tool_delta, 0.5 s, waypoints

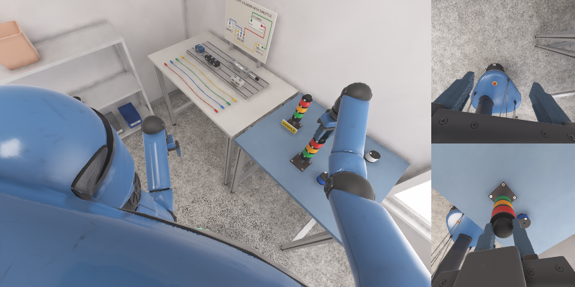R 437 634 448, 0 100 0, 99 0 13, 32. L -214 735 409, 0 100 3, 95 -1 31, 94. Base. Camera 866, 0 84 54, 100 0 0

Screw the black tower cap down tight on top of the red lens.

R499500500500500626468 L500500500
